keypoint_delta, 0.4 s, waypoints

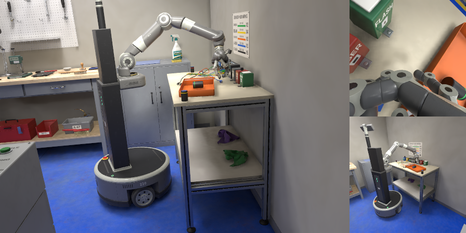R 290 351 1943, 0 87 -49, -82 -28 -49, 15, tips 0 -15 163, 30 -53 61, 0 23 178, -30 -54 60. Base. Camera 1274, -2 30 95, 100 8 0

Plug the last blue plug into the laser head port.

R501460535502498497493496495t500499503i500501500m500500500r500501499 B500500500
